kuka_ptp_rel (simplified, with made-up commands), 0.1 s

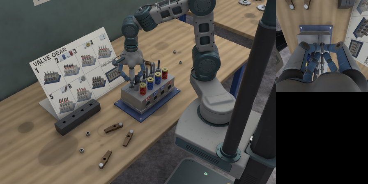R joints 41 -72 4 118 0 58 84, 456 52 154, 0 0 -100, 60 -80 0, 20, tips 0 -20 157, 20 0 157, 0 19 158, -19 0 158. Torso joints 587. Base. Camera -172 883 996, 43 -61 -67, -82 -58 -1

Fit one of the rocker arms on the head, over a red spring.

GRIP(20.7)
